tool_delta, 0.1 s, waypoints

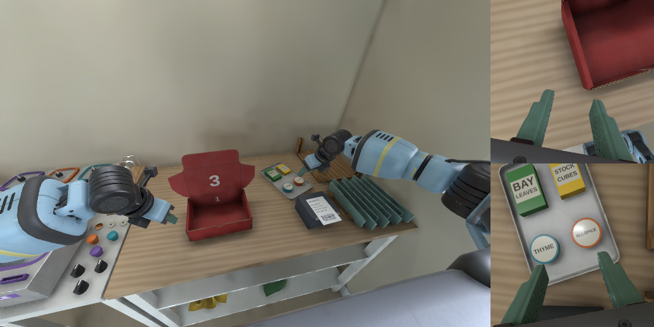R 268 465 545, -18 92 35, 90 1 44, 55. L -236 428 289, 9 94 33, 96 0 -29, 40. Base. Camera 1449, 0 61 79, 100 0 0

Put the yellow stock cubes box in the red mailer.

R506521503500498498503 L499500502500500500500 B500500500
